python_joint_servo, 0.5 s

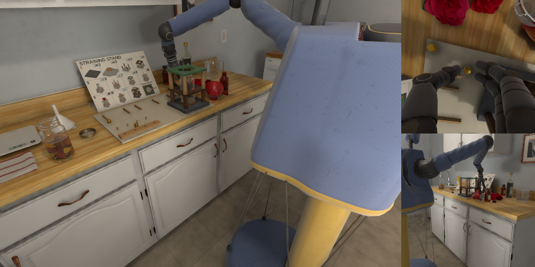R joints 121 26 -130 95 -76 24 -26, 803 -251 971, -8 -19 -98, -99 9 6, 29, tips 0 -27 177, 15 25 178, -15 25 179. Torso joints 622. Base. Camera -36 776 1426, 48 -71 -52, -84 -54 -2
arm.servo_j([2.114, 0.456, -2.264, 1.656, -1.324, 0.420, -0.445])
arm.gripper.move(0.029)
arm.move_thumb(0.000, -0.027, 0.177)
arm.move_index(0.015, 0.025, 0.178)
arm.move_middle(-0.015, 0.025, 0.179)
torso.move(0.622)
base.move(0.000, 0.000, 0.000)

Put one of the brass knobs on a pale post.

arm.servo_j([2.110, 0.493, -2.247, 1.657, -1.295, 0.424, -0.400])
arm.move_index(0.015, 0.024, 0.178)
base.move(0.000, 0.000, -0.001)
